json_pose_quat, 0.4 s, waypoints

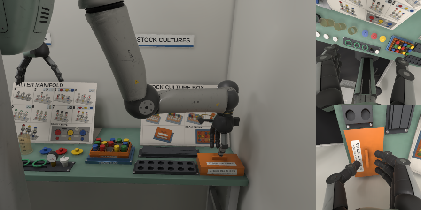R 251 -662 91, 7 -1 -100, 98 -21 7, 33, tips 0 -28 145, 23 23 146, 0 23 146, -23 23 147. L 485 12 334, 0 0 -100, 0 -100 0, 126, tips 0 76 145, 23 -74 147, 0 -74 147, -23 -74 147. Base. Camera -487 -269 529, 93 -18 -32, -19 -98 1
{"right": {"position": [0.251, -0.662, 0.091], "rotation": [0.027, 0.777, 0.629, 0.026], "gripper": 0.033, "thumb": [0.000, -0.028, 0.145], "index": [0.023, 0.023, 0.146], "middle": [0.000, 0.023, 0.146], "ring": [-0.023, 0.023, 0.147]}, "left": {"position": [0.485, 0.012, 0.334], "rotation": [0.001, -1.000, 0.000, 0.001], "gripper": 0.126, "thumb": [0.000, 0.076, 0.145], "index": [0.023, -0.074, 0.147], "middle": [0.000, -0.074, 0.147], "ring": [-0.023, -0.074, 0.147]}, "base": [0.000, 0.000, 0.000]}

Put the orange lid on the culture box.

{"right": {"position": [0.249, -0.666, 0.075], "rotation": [0.029, 0.777, 0.628, 0.024], "gripper": 0.030, "thumb": [0.000, -0.026, 0.145], "index": [0.023, 0.024, 0.146], "middle": [0.000, 0.024, 0.146], "ring": [-0.023, 0.024, 0.147]}, "left": {"position": [0.485, 0.013, 0.334], "rotation": [0.000, -1.000, 0.000, 0.002]}}
